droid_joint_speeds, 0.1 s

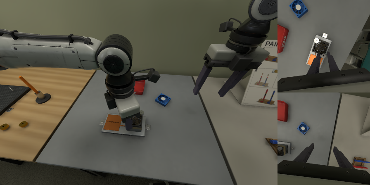R joints 110 61 -91 110 105 -102 61, 408 -292 147, 0 0 -100, -18 -98 0, 84. L joints 103 19 -93 113 102 -86 -157, 344 23 76, 0 0 -100, -94 -33 0, 28. Torso joints 259. Base. Head -4 46. Camera 150 -6 429, 69 -5 -72, -7 -100 0

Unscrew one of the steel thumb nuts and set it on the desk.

[0.00, 0.00, 0.00, 0.00, 0.00, 0.00, 0.00, 0.35, 0.00, 0.00, 0.00, 0.00, 0.00, 0.00, 0.00, 0.78, 0.000, 0.000, 0.000, 0.00, 0.00, 0.00]
